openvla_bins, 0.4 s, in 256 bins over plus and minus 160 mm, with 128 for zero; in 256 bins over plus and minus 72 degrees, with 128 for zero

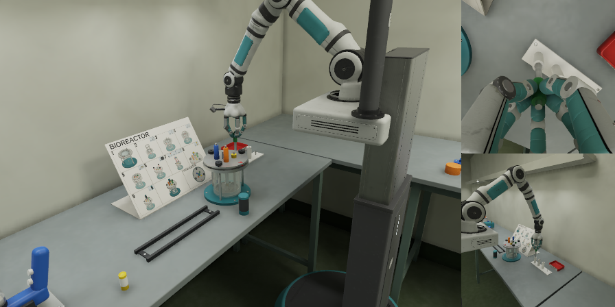R 20 -93 1538, 3 93 38, 84 -23 49, 16, tips 0 -15 148, 15 -5 148, 9 13 148, -10 13 148, -15 -5 148. Base. Camera 673, -4 -92 -38

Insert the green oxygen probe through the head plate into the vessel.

128 125 127 128 128 128 0 128 139 122 117 131 119 118 115 118 136 117 119 140 132 118 128 128 128
